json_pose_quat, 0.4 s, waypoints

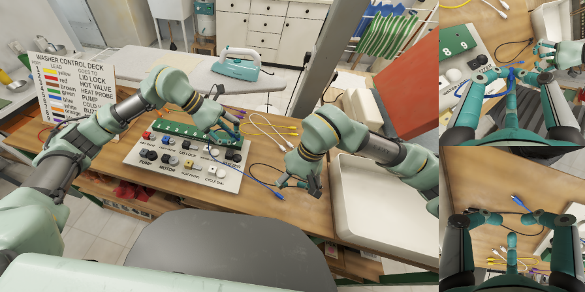R 384 -180 910, 0 0 -100, 42 91 0, 34, tips 0 -25 132, 22 12 133, -21 13 132. L 472 8 1000, 0 -71 -71, 0 -71 71, 7, tips 0 11 146, 11 -7 146, -8 -6 145. Base. Camera 102 9 1408, 62 7 -78, 12 -99 0
{"right": {"position": [0.384, -0.180, 0.910], "rotation": [0.001, -0.214, -0.977, 0.002], "gripper": 0.034, "thumb": [0.000, -0.025, 0.132], "index": [0.022, 0.012, 0.133], "middle": [-0.021, 0.013, 0.132]}, "left": {"position": [0.472, 0.008, 1.000], "rotation": [0.382, 0.924, -0.001, 0.001], "gripper": 0.007, "thumb": [0.000, 0.011, 0.146], "index": [0.011, -0.007, 0.146], "middle": [-0.008, -0.006, 0.145]}, "base": [0.000, 0.000, 0.000]}

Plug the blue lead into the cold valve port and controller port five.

{"right": {"position": [0.371, -0.179, 0.875], "rotation": [0.000, -0.270, -0.963, 0.002], "thumb": [0.000, -0.024, 0.132], "index": [0.022, 0.012, 0.132]}, "left": {"gripper": 0.021, "thumb": [-0.001, -0.013, 0.129], "index": [-0.020, 0.014, 0.118], "middle": [0.016, 0.008, 0.127]}}
